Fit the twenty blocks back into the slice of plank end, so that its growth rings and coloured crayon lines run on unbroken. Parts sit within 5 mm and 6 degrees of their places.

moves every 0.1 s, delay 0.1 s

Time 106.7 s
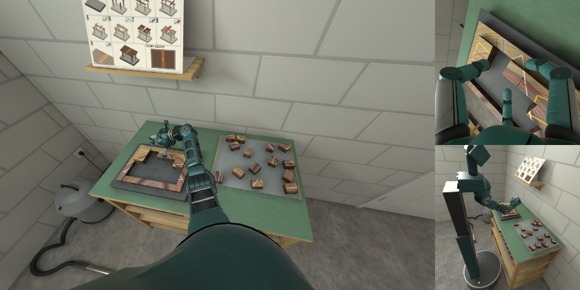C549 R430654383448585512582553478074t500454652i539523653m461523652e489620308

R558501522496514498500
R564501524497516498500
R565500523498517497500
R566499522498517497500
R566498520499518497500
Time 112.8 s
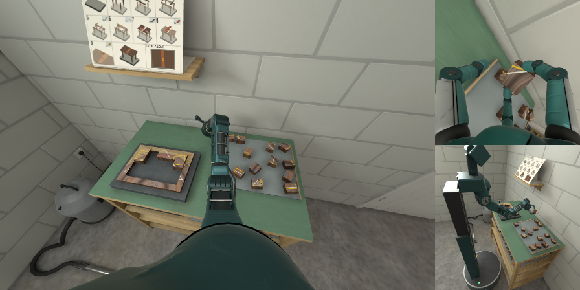C549 R497644409519560577581446522066t500454652i534520652m466520653e501623306

R467501493503462465500
R467502492503463466500
R466502491503463466500
R466503489502462466500
R465502488502461466500
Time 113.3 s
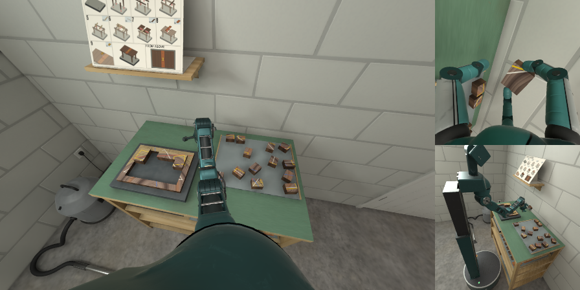C549 R479644406497550587510414550066t500454652i534520652m466520653e493625304

R466502486502461467500
R466501485502461467500
R467501483501462467500
R467501482501462466500
R467501481501462466500
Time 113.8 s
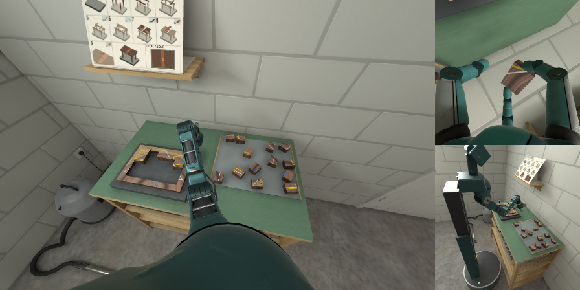C549 R460646397469560574427435522066t500454652i534520652m466520653e485626300

R469500480502462466500
R470500479502462466500
R472500478501463465500
R472500477501464465500
R473500477501464464500
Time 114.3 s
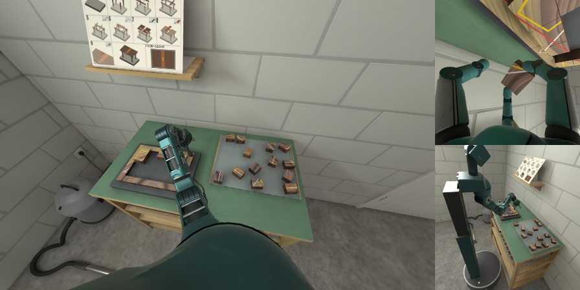C549 R446646387468577555407484468066t500454652i534520652m466520653e475626296

R475501476501464464500
R477502475501465463500
R478503475502466463500
R480503477502470466500
R484504480501475471500
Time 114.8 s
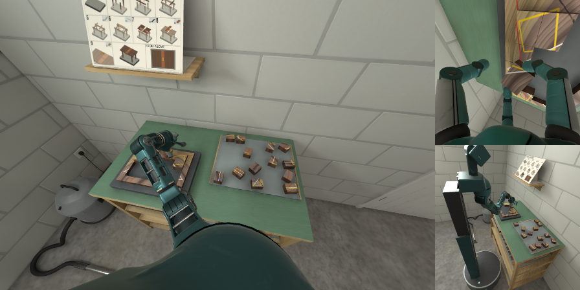C549 R434647374493590544450535421066t500454652i534520652m466520653e467628287

R489507485500482479500
R493509490500488486500
R498509496500494493500
R499508498500497498500
R500505500
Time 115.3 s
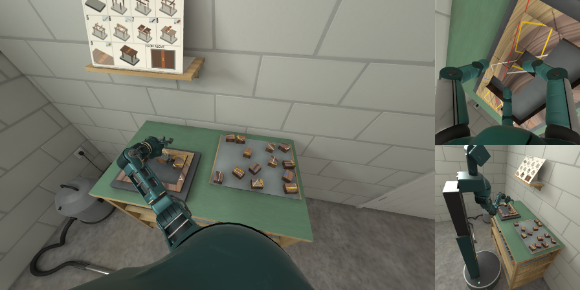C549 R431651369509589544482545413066t500454652i534520652m466520653e466630283

hold
hold
hold
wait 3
R500502500
R500505499501501500500
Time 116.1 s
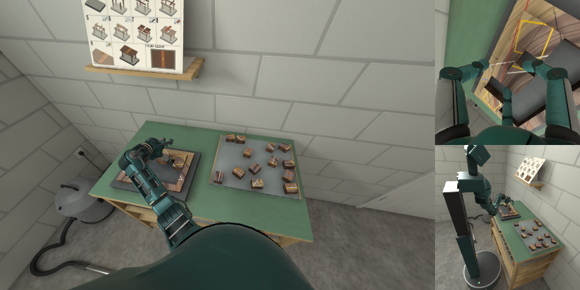C549 R430652369508589544482545413066t500454652i534520652m466520653e466630283

R500511499
R500516500
R500519500
R501519500
R500514501
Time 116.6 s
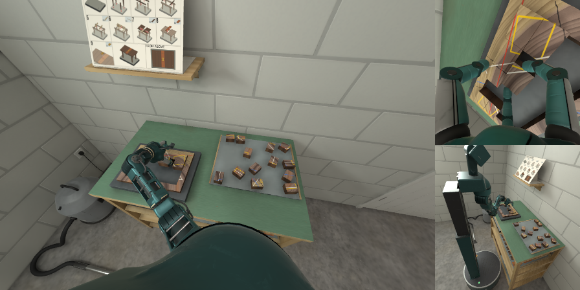C549 R430661369508589545482546413066t500454652i534520652m466520653e468632281

R501508502
R501503502
R501501502
hold
R500500501
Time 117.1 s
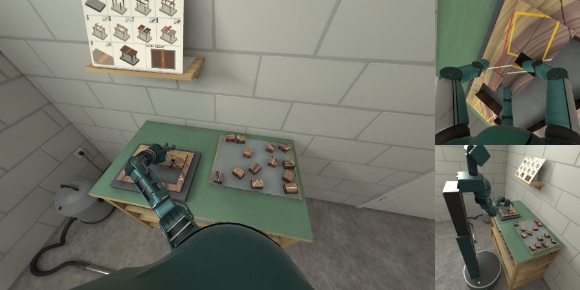C549 R431663369508589545482546413066t500454652i534520652m466520653e468632282

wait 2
Ri506504500m494504500
Ri511506500m489506500
Ri511506500m489506500
Ri512507500m494504500
Ri511506500m501499500
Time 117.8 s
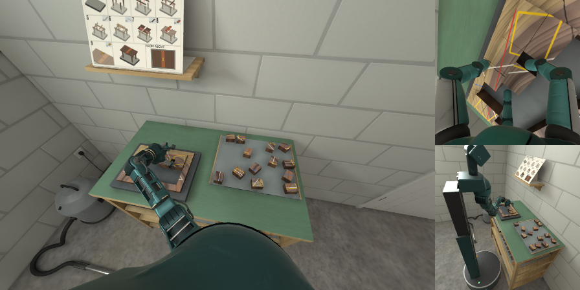C549 R430662370508589545482546413079t500454652i540523652m456526653e468632282

R502502499m504497500
Ri508505500m505497500
Ri506503501
Ri504502501
Ri502501502
Ri500500502
Ri499499501
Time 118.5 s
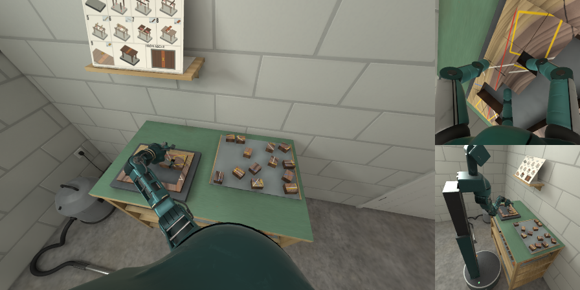C549 R430662370508589545482546413075t500454652i540523653m460523653e468632282

R502502500499499498500i498499500
R500500501498499491500i499499499
R498497501496499484500i500500498
R496496500496499482500i502501498
R498496500497499484500i502501499
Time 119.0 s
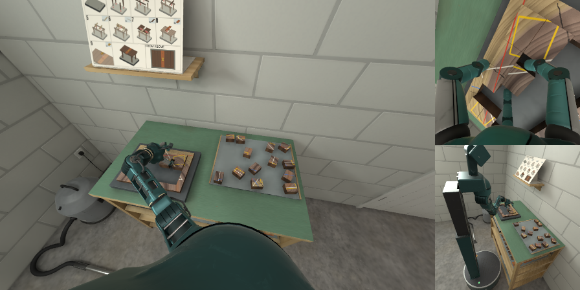C549 R430661370524588541491544411073t500454652i538522652m461523653e462627285

R505498499498500490500i502501500m500500499
R513499499
R516500499500500500500
R514499499
R510500499
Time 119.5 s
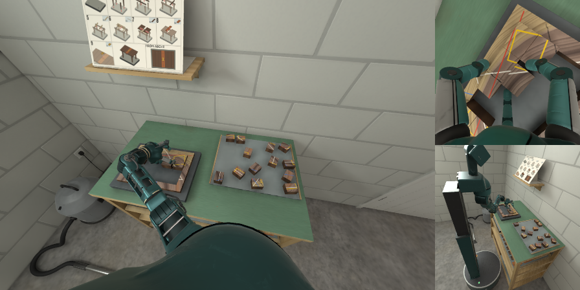C549 R435661369531586540495544410074t500454652i539523652m460523652e463628284

R506500500
Rm501499501
R501501500m503498501
R496501499m504497501
R491500499m506496501
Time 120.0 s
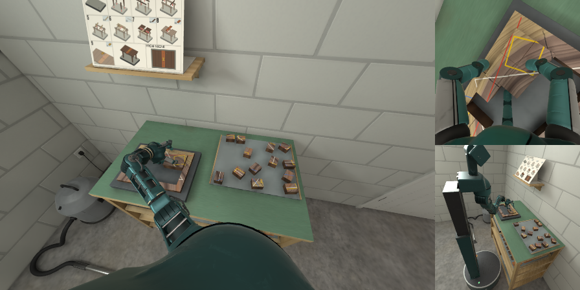C549 R436661369531586540495544410075t500454652i539523652m459523653e464628284

R492500499m506496500
Rm502499499
Rm498501499
Rm496502499
R500498500t500503500i498499501m502499500
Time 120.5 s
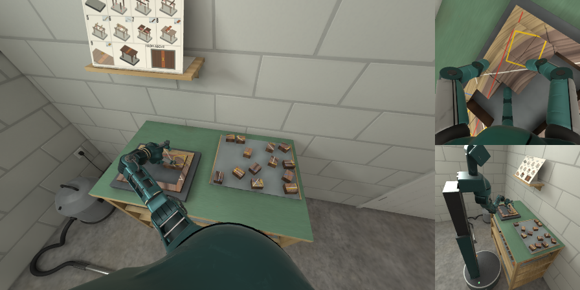C549 R434661369531586540495544410073t500454652i539523652m462522653e462627284

R500492500t500505500i496498501
R500486501
R504480501500502500500t500501500i498499500
R512479500499504500500t500507499i491495498m509495498
R526485500499509499500t500502500i498499500m501500500
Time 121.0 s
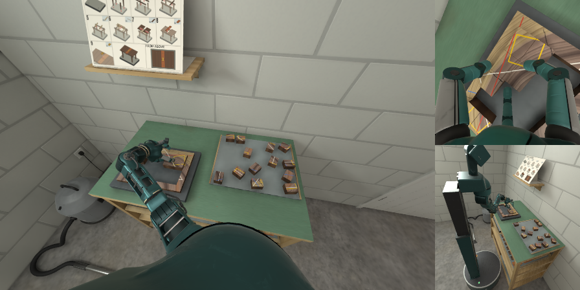C549 R435655369532586540493544410065t500458652i536521653m466520653e462626286

R540495499499514499500t500506499i493496498m506496498
R554500498499519499500t500499501i502501501m496502501
R564500497500522499500
R570500495500525499500i504502501
R571499493501525499500t500499500
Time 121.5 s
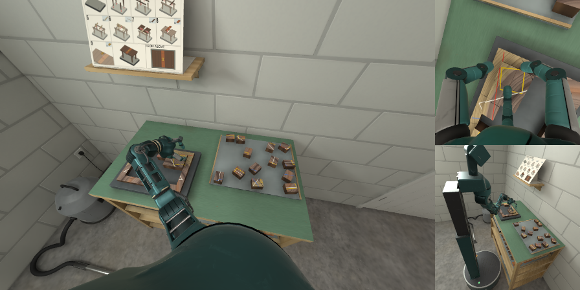C549 R460652368542586528468543416059t500462653i533519653m467519652e471630288

R570498491502526499500
R570498489503526498500
R570497486503525498500
R570497485504525499500
R570497483505525498500
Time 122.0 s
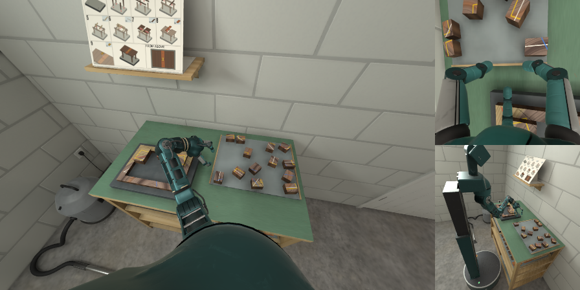C549 R496651362552585510435546439062t500461653i534520653m466520653e484634289

R570498482506524498500
R569499479506523498500
R568501477506522497500
R566505474505520497500
R563509472504518498500
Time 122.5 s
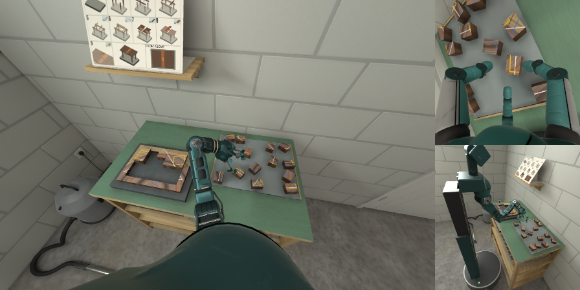C549 R535651349555583496418553478062t500461653i534520653m466520653e497638287

R555513472502515499500
R544516475501512499500
R530518481499508499500
R519519487499505500500
R509516494
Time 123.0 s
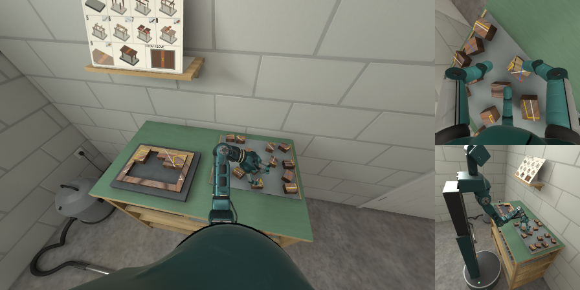C549 R554658338554583487416554494062t500461653i534520653m466520653e506641282

R503512498
R500507500
hold
hold
hold
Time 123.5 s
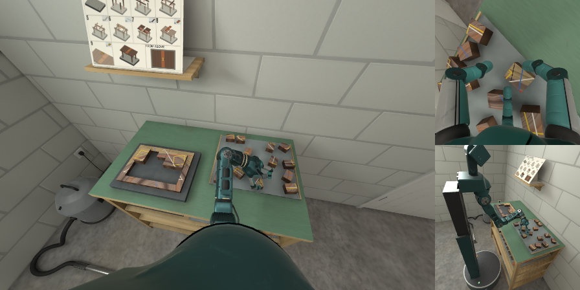C549 R556663337554583486416554495062t500461653i534520653m466520653e506641281

hold
R499506501
R499513501
R499516501
R500514501
R500510500
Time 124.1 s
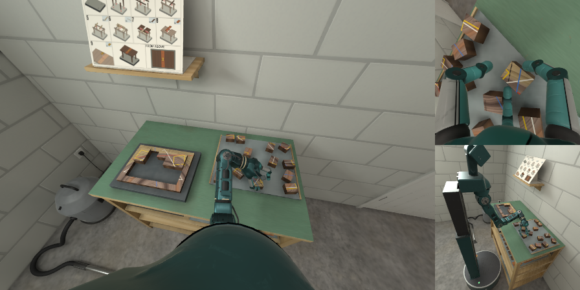C549 R556669338554583486416554495062t500461653i534520653m466520653e506642280

R500506500
hold
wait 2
Ri494497500m505497500
hold
hold
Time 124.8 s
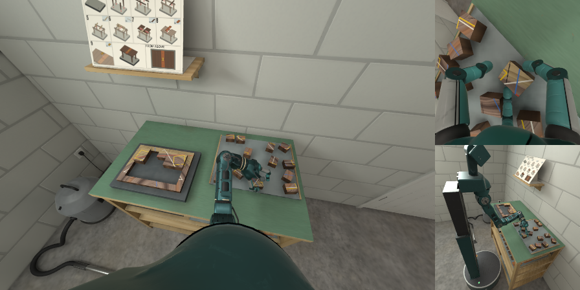C549 R556670338554583486416554495059t500461653i532518653m468518653e506642280

hold
Ri498499500m502499500
Ri497498499m504498499
Ri496498499m505497499
Ri495497498m505497498
Rm506497498
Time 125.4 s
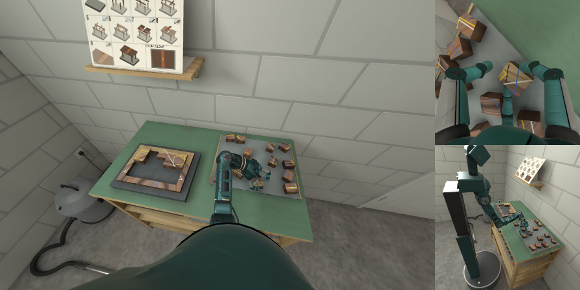C549 R556670338554583486416554495054t500461653i529517652m471517653e506642280

Ri495497498
hold
hold
R500493500
R500485500
R500476501501500500500
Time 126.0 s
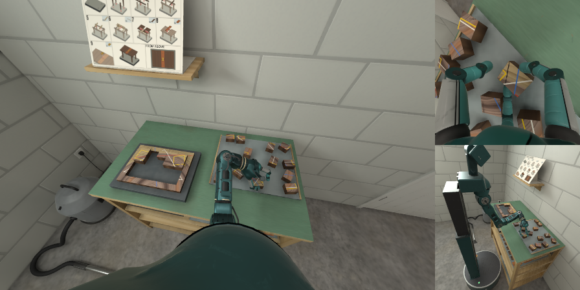C549 R556667338554583486416554495054t500461653i529517652m471517652e506642280

R499472502502500500500
R495473509506500500500
R489477517511501501500
R480479528519503503500
R473480538525504506500
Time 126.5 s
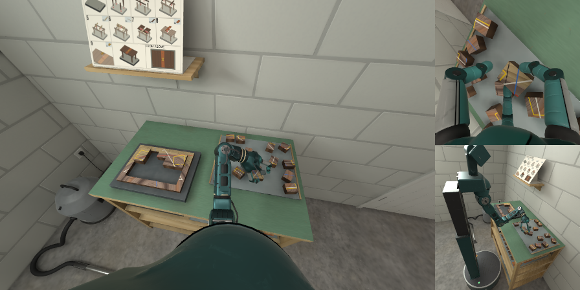C549 R551654345552585499415552505054t500461653i529517652m471517652e505639285

R465481545530504509500
R459483547532505513500
R453488546531505516500
R450492544529505519500
R447496541527506523500
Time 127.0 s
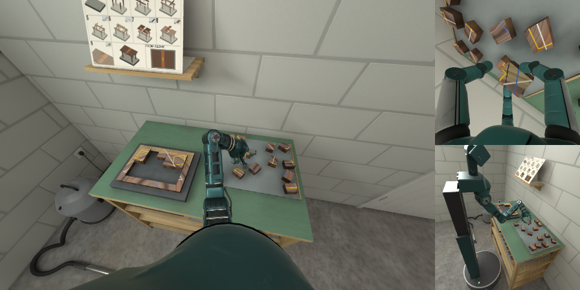C549 R527647371531584545408516536054t500461653i529517652m471517652e499634294

R445499539526507526500
R442502535524509528500
R440504532521510531500
R438504528518513534500
R437504525515515537500
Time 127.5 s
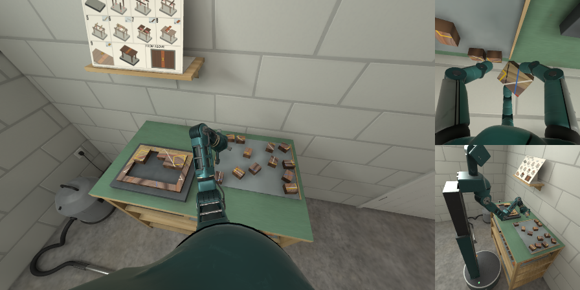C549 R499648388505571570421460546054t500461653i529517652m471517652e493630298

R435504520511518540500
R434504516508520542500
R434501512503523543500
R436500508499525544500
R438499504494526545500
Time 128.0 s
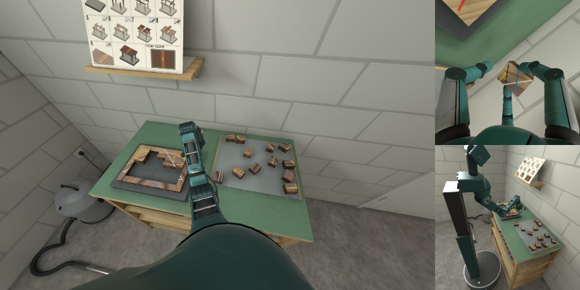C549 R462649396487558580497419559054t500461653i529517652m471517652e487625301

R442500500490526544500
R445497497486527542500
R449497495482527541500
R451497492479527539500
R454498490476526537500
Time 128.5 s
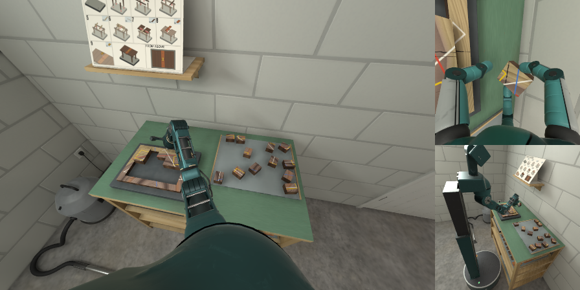C549 R437648394481568571567456559054t500461653i529517652m471517652e482621304

R456498488473526536500
R459499487470525534500
R462501485468525532500
R464502484467523530500
R469504484468521526500
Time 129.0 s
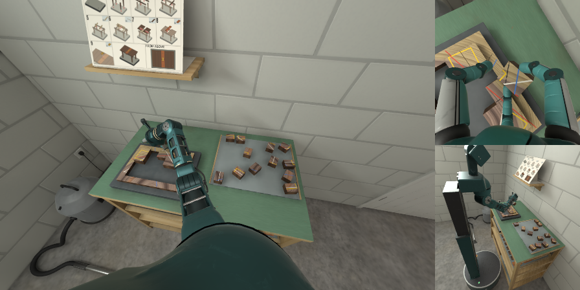C549 R415648386463583542593529524054t500461653i529517652m471517652e478617306

R475504486471517522500
R482506489479513516500
R489508493486508510500
R495510496493504505500
R499508499
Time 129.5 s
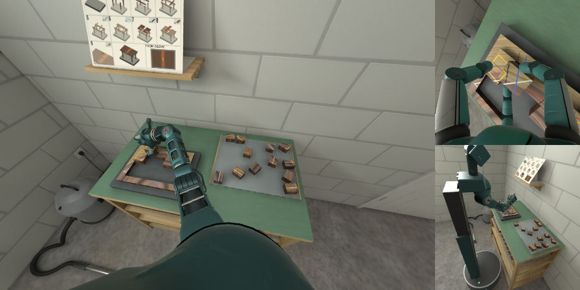C549 R406652380449583522584554491054t500461653i529517652m471517652e477617306

hold
R500501500
hold
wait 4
R502502500
R502505499499500499500
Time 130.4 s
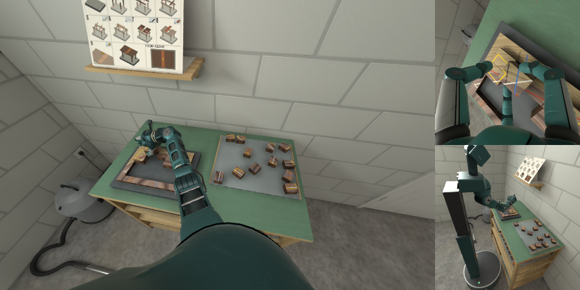C549 R406653380448583522584554491054t500461653i529517652m471517652e477617306

R502511499
R501515500
R501518500
R500517500
R500513501
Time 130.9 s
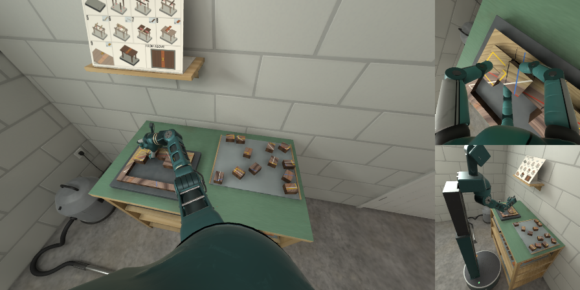C549 R407661380449583521584553491054t500461653i529517652m471517652e477617306

R500508502
R500503503
R500502502
hold
hold
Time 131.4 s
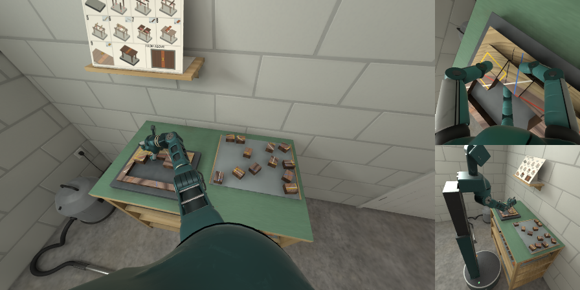C549 R407663381449583521584554491054t500461653i529516652m471517652e477615307

hold
Ri510506500m490506500
Ri509505500
Ri509505500m490506500
Ri506503500m495503500
Ri501501500m501500500
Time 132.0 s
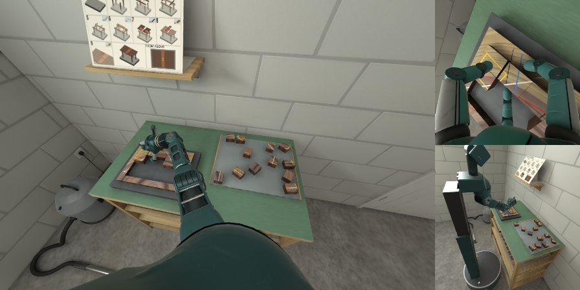C549 R407663381449583521584553491068t500461653i538522652m461523652e477615307

hold
Ri498499500
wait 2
R500493500i496498500m504498500
R501486500t500504499i495497499m505497499
R502478500501500500500t500501500i499499500m502499500
R505475502502499498500t500499500i499500500m501499500
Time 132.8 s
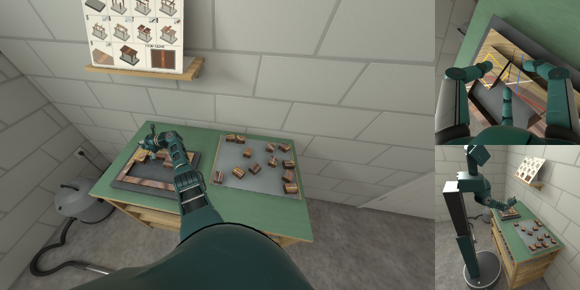C549 R407660381449583521584553491060t500463652i534519652m466520652e477616306

R514479506506496495500i500500501
R525487511511492490500t500499500
R539495516516488485500
R549497520520485481500
R558500521521483477500
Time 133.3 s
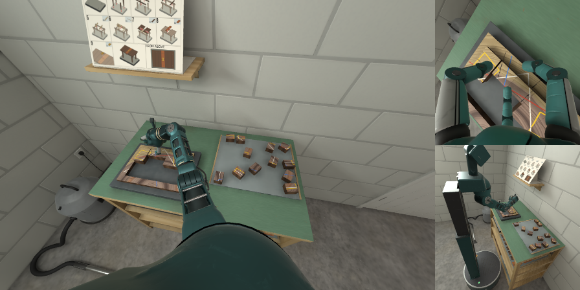C549 R420652387460586531591539511061t500461652i534519653m466519652e482616309

R562501521521482475500
R565500520519481475500
R565500518517481475500
R566500516515482475500
R566501514513483476500
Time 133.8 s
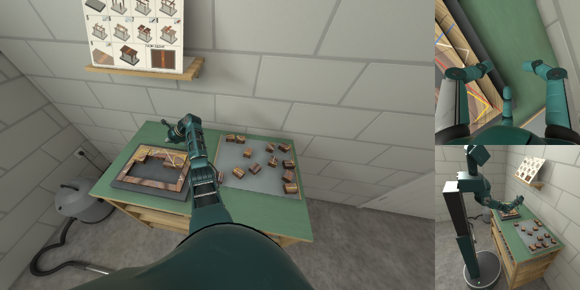C549 R456652398485583554586484549061t500461652i534519653m466519652e492615312

R567500512511484476500
R567500510510484476500
R567499508508485476500
R568499506506485477500
R568498504505485477500
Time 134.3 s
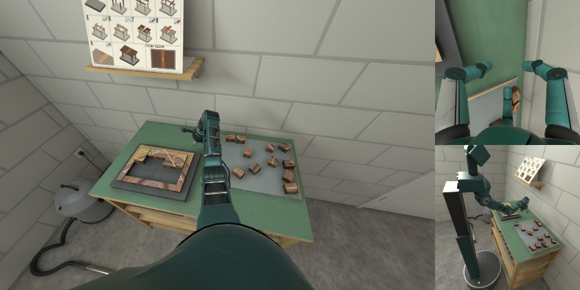C549 R487652403499577564558448563061t500461652i534519653m466519652e502615313

R569497501504485477500
R568498497502486477500
R567498495500487478500
R567499492498486478500
R567500489496486479500
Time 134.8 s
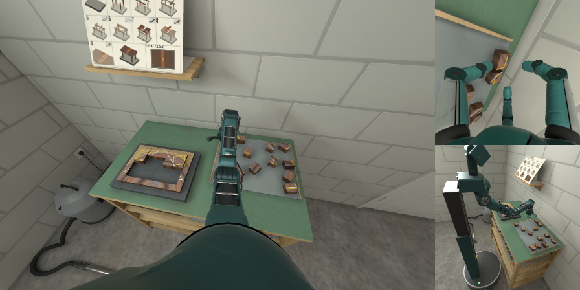C549 R522651402510572569517431570061t500461652i534519653m466519652e513616312

R566501484494487479500
R565502480493487480500
R564503476491487481500
R562504473489487482500
R560505471487487483500
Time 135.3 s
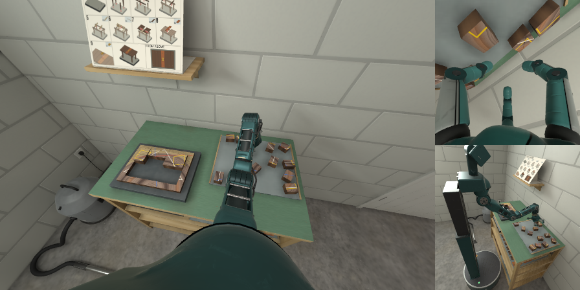C549 R556652392519575563475441577061t500461652i534519653m466519652e524618308

R556508469486487484500
R548509469486489487500
R539510472488491489500
R527512480491493492500
R517514487494496495500
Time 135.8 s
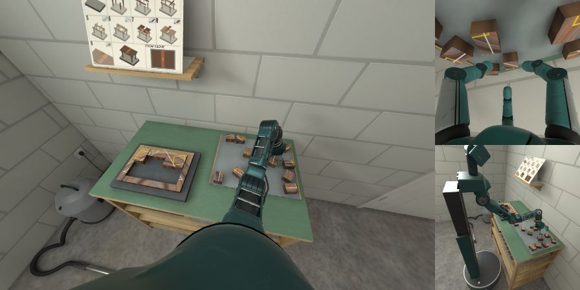C549 R581656377526583550449468580061t500461652i534519653m466519652e531620303

R507513494497498498500
R502511498
R500507500
hold
hold
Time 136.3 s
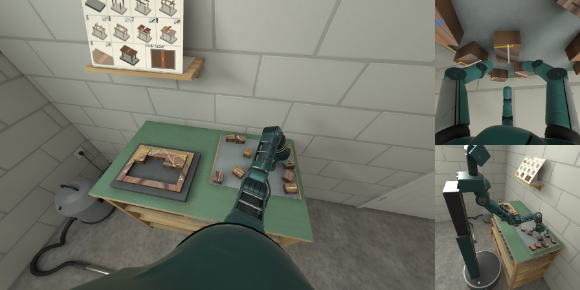C549 R584662374527584547446473579061t500461652i534519653m466519652e532621302

hold
hold
R500506500
R500512500
R500515500
R500513500
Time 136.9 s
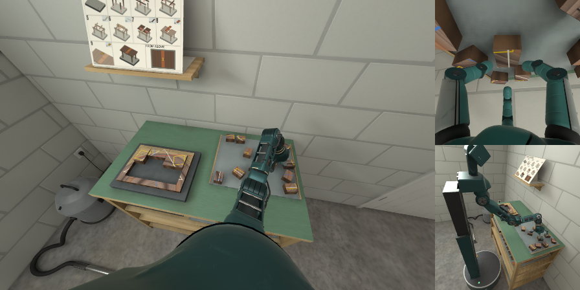C549 R584666374527584547446473579061t500461652i534519653m466519652e531621302

R500510500
R500506500
hold
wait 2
Rt500508500i493496500
hold
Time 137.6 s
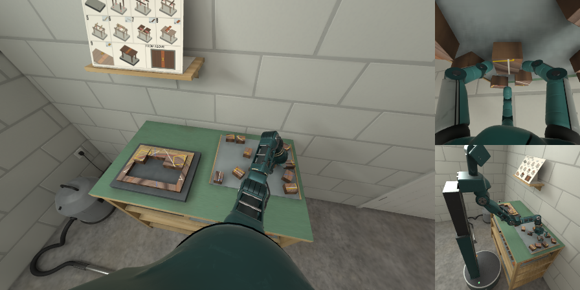C549 R585668374527584547446473579061t500461652i533519653m466519652e531621302

hold
Rt500504500i496498500
Rt500505499i494497499
Rt500507499i492496498
Rt500508498i491495497
Rt500508498i489494496
Rt500508497i488493495
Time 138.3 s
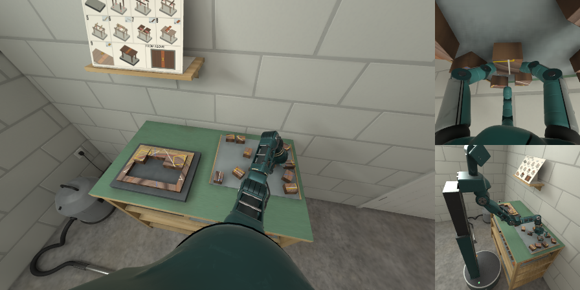C549 R585668374527584547446473579052t500468653i529517653m466519652e531621302

hold
hold
R500492500
R500484500
R499475501
